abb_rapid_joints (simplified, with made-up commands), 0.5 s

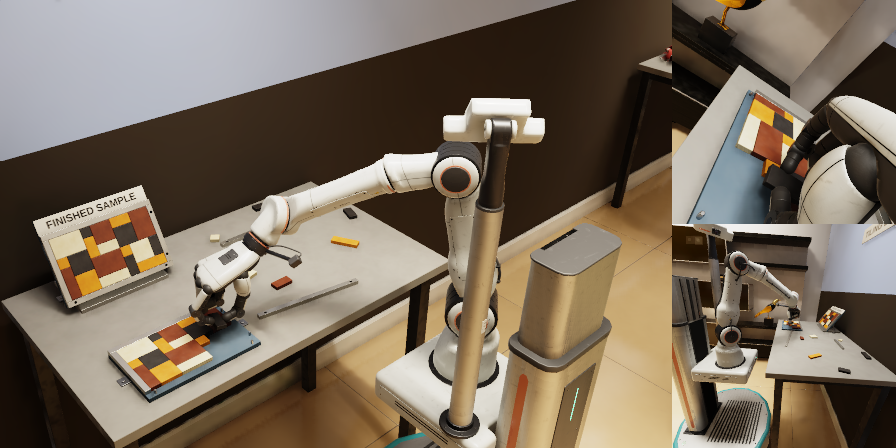R joints -38 5 113 47 42 -95, 426 463 901, 5 20 -98, 15 97 20, 9, tips 24 44 154, 25 85 156, 9 63 90, -14 60 80, -31 59 72. Torso joints 350. Base. Camera -754 1153 1982, 64 -57 -52, -66 -75 2
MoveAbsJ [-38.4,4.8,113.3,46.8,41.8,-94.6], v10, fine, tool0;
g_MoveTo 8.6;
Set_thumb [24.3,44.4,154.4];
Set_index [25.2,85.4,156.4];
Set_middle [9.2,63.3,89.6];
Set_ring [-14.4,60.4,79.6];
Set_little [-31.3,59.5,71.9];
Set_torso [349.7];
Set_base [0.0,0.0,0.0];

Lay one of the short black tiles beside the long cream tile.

MoveAbsJ [-41.2,6.2,113.8,51.1,47.1,-105.1], v150, fine, tool0;
g_MoveTo 0.0;
Set_thumb [25.5,54.1,150.7];
Set_index [26.9,75.6,152.0];
Set_middle [9.3,63.3,89.5];
Set_ring [-14.7,60.8,79.4];
Set_little [-30.7,59.4,71.7];
